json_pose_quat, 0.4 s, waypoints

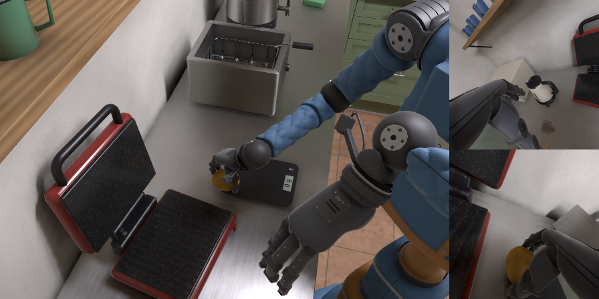R 350 -461 58, 0 0 -100, 11 -99 0, 77, tips 17 1 124, 28 93 125, 6 95 125, -13 40 61. L 475 -17 449, 0 0 -100, -100 0 0, 96, tips 17 13 122, 29 -106 124, 6 -107 125, -18 -107 121. Camera 728 185 991, -34 -59 -73, -87 50 0
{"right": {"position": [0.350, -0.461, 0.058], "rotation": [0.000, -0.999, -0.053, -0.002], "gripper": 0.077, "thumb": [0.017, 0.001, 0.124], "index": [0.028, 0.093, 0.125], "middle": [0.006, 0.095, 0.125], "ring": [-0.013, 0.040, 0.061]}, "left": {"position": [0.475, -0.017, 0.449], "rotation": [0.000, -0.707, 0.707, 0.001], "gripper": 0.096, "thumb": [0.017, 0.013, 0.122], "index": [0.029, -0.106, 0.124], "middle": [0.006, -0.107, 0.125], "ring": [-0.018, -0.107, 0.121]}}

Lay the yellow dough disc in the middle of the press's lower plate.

{"right": {"position": [0.350, -0.461, 0.089], "rotation": [0.000, -0.999, -0.053, -0.001], "gripper": 0.062, "thumb": [0.017, 0.007, 0.124], "index": [0.028, 0.091, 0.125], "middle": [0.006, 0.092, 0.125], "ring": [-0.013, 0.041, 0.059]}, "left": {"position": [0.476, -0.017, 0.449]}}
